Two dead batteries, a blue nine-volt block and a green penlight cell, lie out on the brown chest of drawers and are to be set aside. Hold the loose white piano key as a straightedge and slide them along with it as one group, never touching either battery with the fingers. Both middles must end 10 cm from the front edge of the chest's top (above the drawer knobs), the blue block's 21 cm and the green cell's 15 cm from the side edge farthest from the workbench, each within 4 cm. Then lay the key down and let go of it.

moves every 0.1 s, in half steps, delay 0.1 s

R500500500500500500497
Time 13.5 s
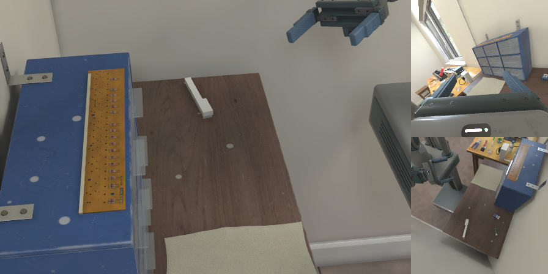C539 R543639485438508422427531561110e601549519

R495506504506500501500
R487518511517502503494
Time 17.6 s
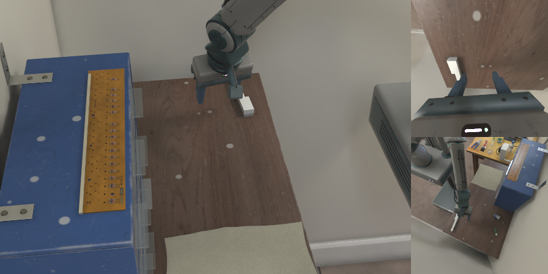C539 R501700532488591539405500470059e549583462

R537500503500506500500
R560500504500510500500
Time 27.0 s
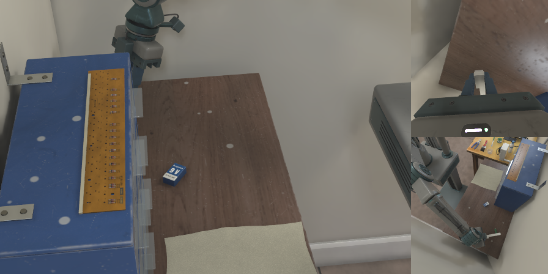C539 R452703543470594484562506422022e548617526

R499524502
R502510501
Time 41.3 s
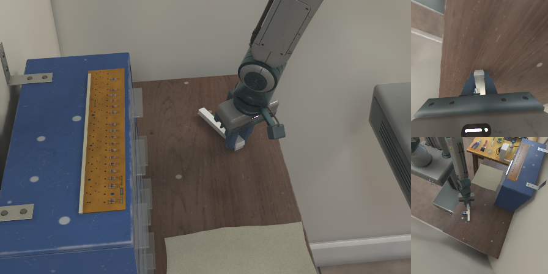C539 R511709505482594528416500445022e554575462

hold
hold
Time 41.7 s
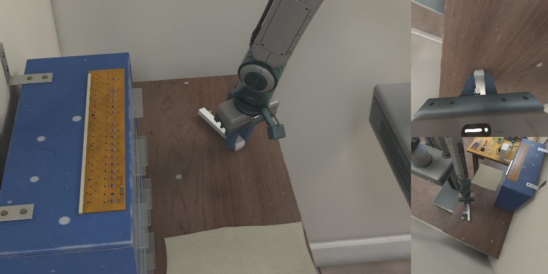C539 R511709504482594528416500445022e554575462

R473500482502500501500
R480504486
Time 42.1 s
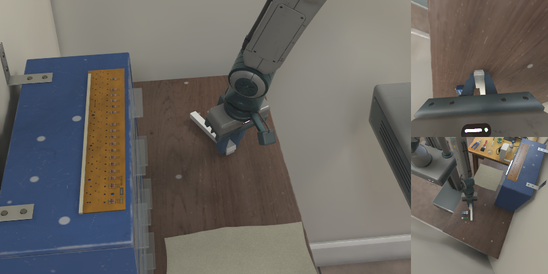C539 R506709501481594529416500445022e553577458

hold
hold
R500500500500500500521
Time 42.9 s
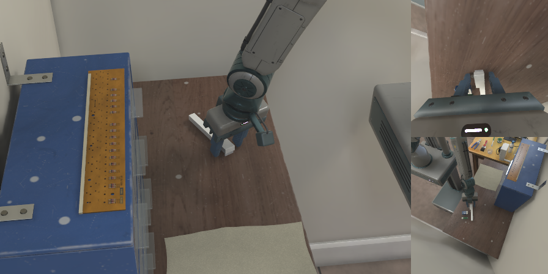C539 R506710501481594529416500445043e553578457

R505458499500500500503
R513442498
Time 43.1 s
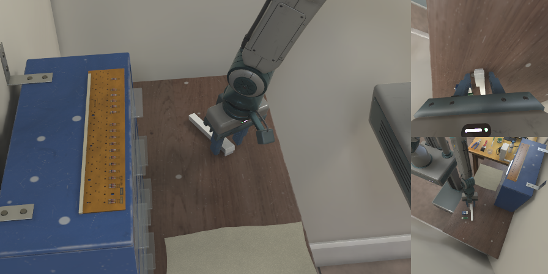C539 R506708501481594528416500445043e554576457

R528430495500500500514
R546428492
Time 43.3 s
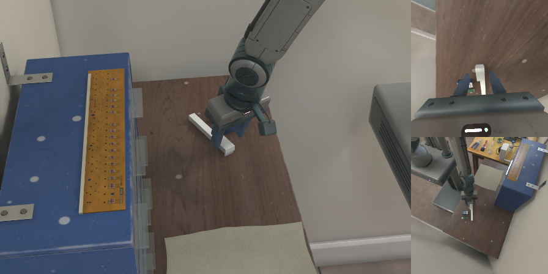C539 R507702501481594529416500445046e557572456

R560432488500502500512
R563438490
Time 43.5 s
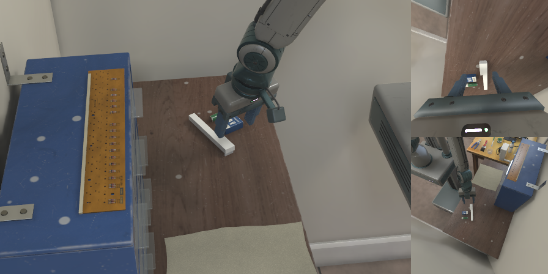C539 R511694500481594528416500445060e563566455

R549454491
R524476498
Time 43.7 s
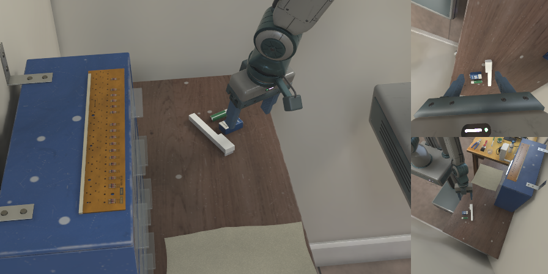C539 R517688499481594529416500446072e570559454

Re506492510
R504496500501500498506
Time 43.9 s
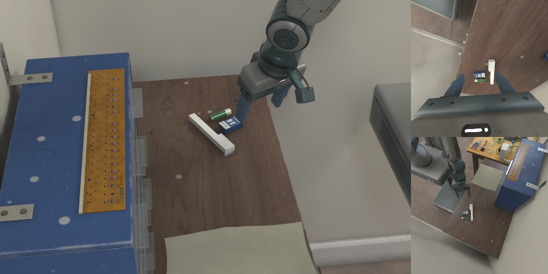C539 R521685499481594529416500446072e574557453

R514486499
R518482497e522484506
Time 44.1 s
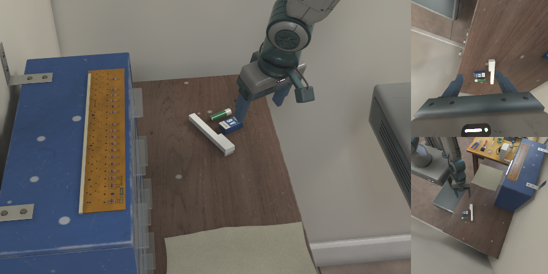C539 R520684499482594529416500446078e574556455

R511488497e514488508
Re504496505
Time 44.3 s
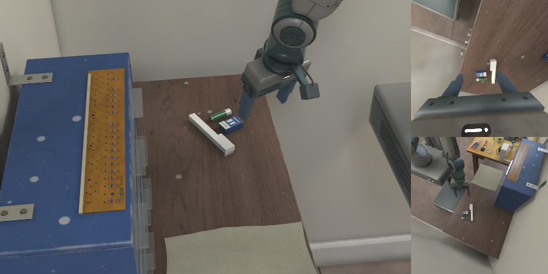C539 R522682498482594529416500446078e576554455

hold
hold
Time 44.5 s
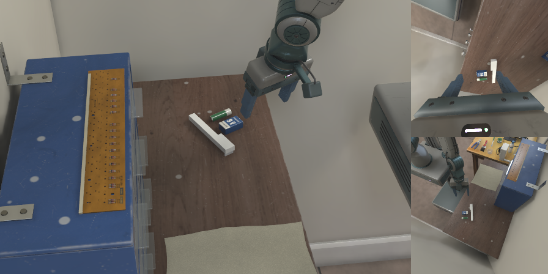C539 R523682498482594529416500446078e577554455

hold
hold
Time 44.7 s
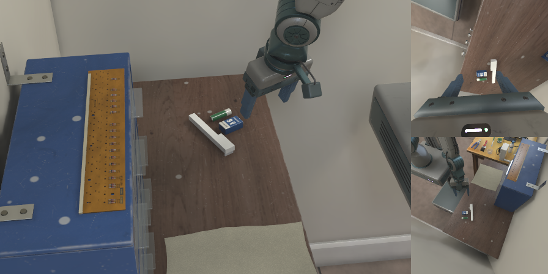C539 R523682498482594529416500446078e577554456

hold
hold
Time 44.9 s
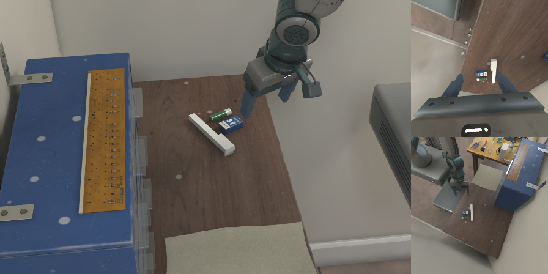C539 R523682498482594529416500446078e577554456

hold
hold
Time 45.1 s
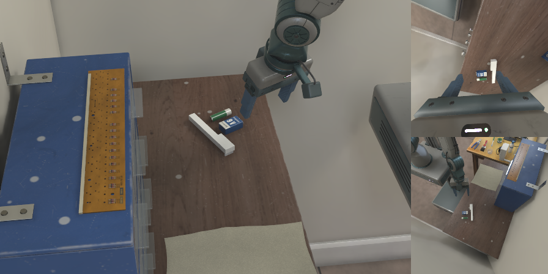C539 R523682498482594529416500446078e577554455

hold
hold
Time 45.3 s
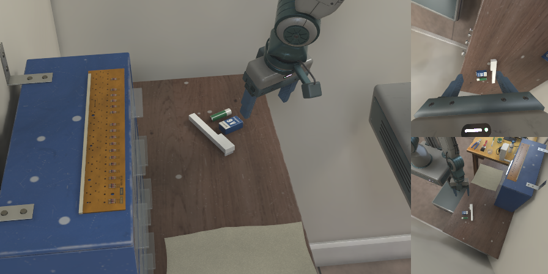C539 R523682498482594529416500446078e577554455

done
